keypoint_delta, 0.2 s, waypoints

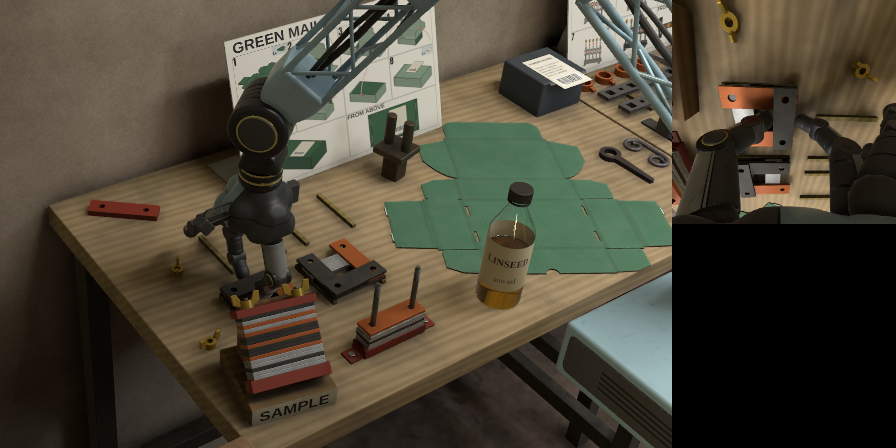R -40 997 1190, -2 100 3, -60 -4 80, 29, tips 0 -27 176, 30 124 157, 0 25 178, -30 123 158. Base. Camera 1030, 5 60 80, 100 -8 0

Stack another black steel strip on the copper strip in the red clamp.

R500501501490500513510501486t500506498i500499501m500490497r500500499 B500500500
